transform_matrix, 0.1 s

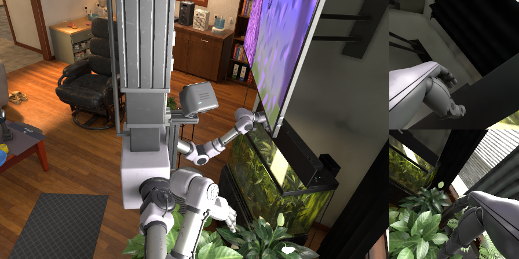R 211 -317 1331, 0 0 -100, 100 0 0, 96, tips 15 -12 123, 26 105 124, 5 106 125, -16 106 122, -40 102 103. L 737 338 1226, 69 4 -72, -72 -4 -69, 53, tips 15 -13 124, 24 -81 126, 5 -81 125, -14 -81 122, -35 -81 109. Base. Camera -17 -843 2097, 19 78 -59, 98 -16 11
right matrix: 0.000 1.000 0.001 0.211 1.000 0.000 -0.001 -0.317 -0.001 0.001 -1.000 1.331; gripper: 0.096; thumb: 0.015 -0.012 0.123; index: 0.026 0.105 0.124; middle: 0.005 0.106 0.125; ring: -0.016 0.106 0.122; little: -0.040 0.102 0.103
left matrix: 0.058 -0.724 0.688 0.737 -0.998 -0.042 0.040 0.338 0.000 -0.689 -0.725 1.226; gripper: 0.053; thumb: 0.015 -0.013 0.124; index: 0.024 -0.081 0.126; middle: 0.005 -0.081 0.125; ring: -0.014 -0.081 0.122; little: -0.035 -0.081 0.109
base: 0.000 0.000 0.000

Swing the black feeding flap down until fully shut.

right matrix: 0.000 1.000 0.000 0.210 1.000 0.000 -0.001 -0.317 -0.001 0.000 -1.000 1.331
left matrix: 0.063 -0.754 0.654 0.774 -0.998 -0.048 0.040 0.340 0.001 -0.656 -0.755 1.218; ring: -0.014 -0.080 0.122
